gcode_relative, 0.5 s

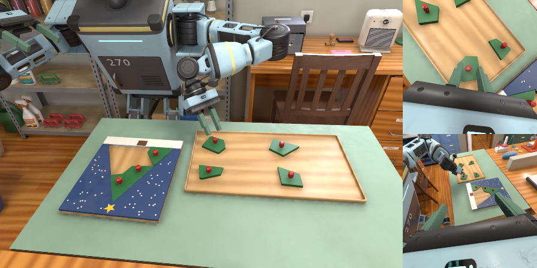R 412 -129 343, 15 85 -51, 99 -10 13, 110. L 428 368 65, 46 42 -78, 68 -73 1, 32. Base. Camera 1134 441 593, -78 -13 -61, -13 99 -4

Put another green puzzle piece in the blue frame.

T2 G91 G1 X5.4 Y6.0 Z-27.9 A0.0 B0.0 C0.5 S31.7
